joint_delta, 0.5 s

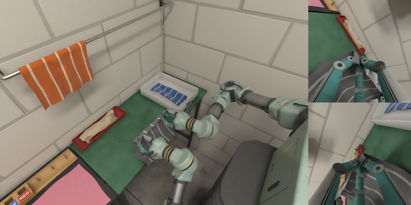R joints 68 31 -94 126 31 -118 -48, 575 -100 964, 96 -1 -27, -27 0 -96, 0, tips 0 -8 148, 5 5 149, -6 4 148. L joints 33 18 -51 124 10 -102 -97, 576 81 962, 96 0 -27, 27 0 96, 1, tips 0 6 148, 7 -6 148, -8 -6 148. Torso joints 349. Base. Camera 260 355 1625, 44 -54 -72, -79 -61 -3

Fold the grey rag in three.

R492495468443450567498522t500521487i475483480m524485481 L497514478445466566517519t500478487i477515482m525515482 B500500500
